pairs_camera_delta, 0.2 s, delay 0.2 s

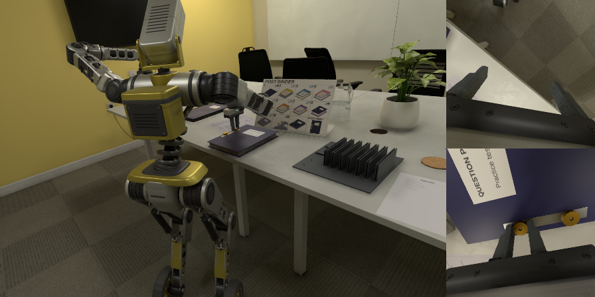R 69 -117 1480, 12 90 42, -72 36 -58, 24. L -379 -274 1391, 11 91 40, -94 -4 33, 110. Base. Camera 548, -10 -91 -40

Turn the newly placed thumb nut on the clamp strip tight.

R: position x=+0 y=+1 z=-1 rotation rx=+5.8 ry=+50.2 rz=+22.8 grip=-24 | L: position x=+0 y=+0 z=+0 | base forward=+0 left=+0 turn_left=+0.0
